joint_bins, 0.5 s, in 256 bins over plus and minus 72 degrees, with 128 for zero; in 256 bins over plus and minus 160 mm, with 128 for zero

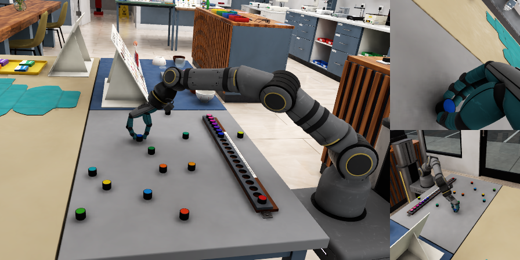R joints 19 49 -31 58 46 48 -39, 588 -320 819, 0 0 -100, 95 -30 0, 16, tips 13 23 104, 20 51 105, 6 52 105. Torso joints 363. Base. Camera 700 678 1280, -26 -88 -40, -97 25 7

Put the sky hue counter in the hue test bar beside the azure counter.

124 110 126 147 124 128 123 0 128 131 127 127 125 128 127 126 127 128 128 128 128
